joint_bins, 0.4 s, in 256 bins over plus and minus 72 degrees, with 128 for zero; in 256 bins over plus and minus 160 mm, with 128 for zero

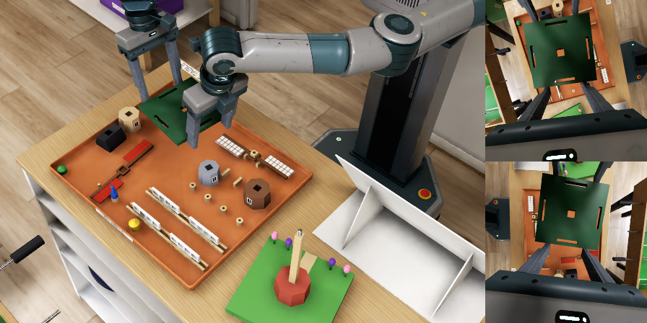R joints 94 29 -80 64 -83 94 133, 758 -207 1102, 2 20 -98, 99 -11 -1, 81. L joints 96 -1 -83 37 -82 93 122, 778 -32 1103, -3 -20 -98, -99 12 0, 80. Torso joints 745. Base. Camera 1370 613 2042, -47 -44 -77, -68 73 1

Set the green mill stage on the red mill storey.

128 128 128 128 128 128 128 160 128 128 128 128 128 128 128 160 128 134 135 132
